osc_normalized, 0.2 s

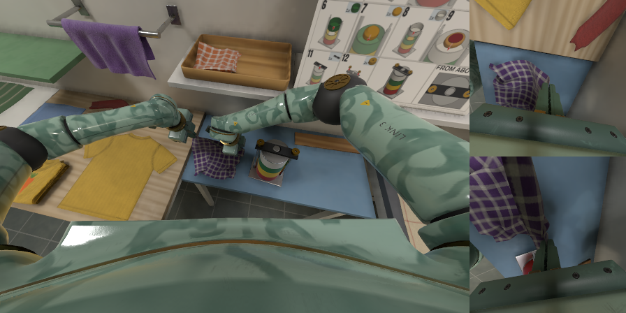R 460 -19 97, 26 -24 -93, 93 -19 31, 2. L 495 171 142, 30 -16 -94, 92 -20 33, 2. Base. Camera 105 0 663, 48 0 -88, -1 -100 0

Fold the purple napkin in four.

[-0.109, 0.019, 0.113, 0.039, 0.039, 0.002, 1.00, -0.111, 0.019, 0.114, 0.013, 0.053, 0.001, 1.00, 0.000, 0.000, 0.000]
